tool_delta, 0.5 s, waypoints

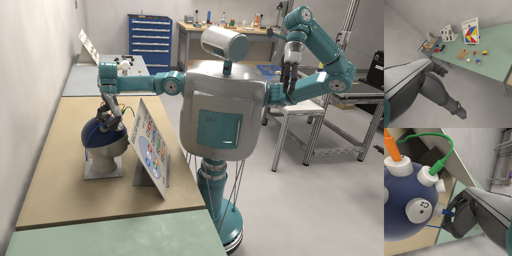R -311 546 1041, -53 80 -28, 84 43 -34, 0, tips 15 37 105, 18 57 108, 7 45 63. L 332 281 940, 0 100 1, 14 -1 99, 96, tips 15 12 123, 21 -106 124, 4 -106 125. Base. Camera 793, 4 45 89, 100 -8 0

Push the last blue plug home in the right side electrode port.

R504501501501499497500t505512493i503486492m500500500 L502502499500500500500 B500500500
